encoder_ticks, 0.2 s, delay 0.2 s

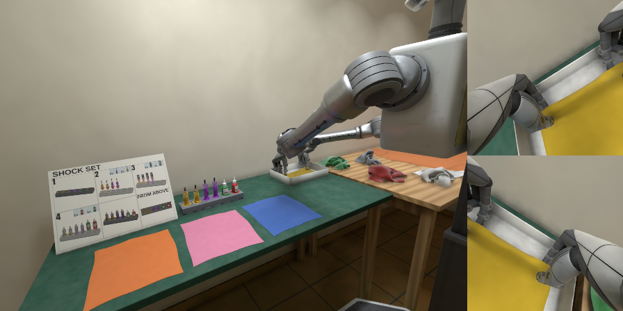R joints 48 35 -57 73 46 -62 49, 736 -211 27, -26 9 -96, 97 -1 -26, 9, tips 16 33 134, 16 68 136, 7 47 80, -11 44 71. L joints 56 6 -57 52 36 -65 57, 738 -35 27, -26 -9 -96, -97 1 26, 8, tips 16 -33 135, 17 -69 136, 7 -47 80, -11 -43 71. Torso joints 795. Base. Camera -236 790 482, 87 -43 -25, -46 -89 -6
2594,2441,1397,2875,2573,1347,2609,9,16,33,134,16,68,136,7,47,80,-11,44,71,2690,2118,1396,2645,2453,1308,2695,8,16,-33,135,17,-69,136,7,-47,80,-11,-43,71,795,0,0,2048

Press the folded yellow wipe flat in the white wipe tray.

2599,2458,1408,2913,2573,1325,2621,9,15,33,134,16,69,136,7,47,80,-11,44,71,2700,2141,1388,2695,2459,1280,2717,8,15,-33,134,16,-68,136,7,-47,80,-11,-43,72,794,0,0,2048
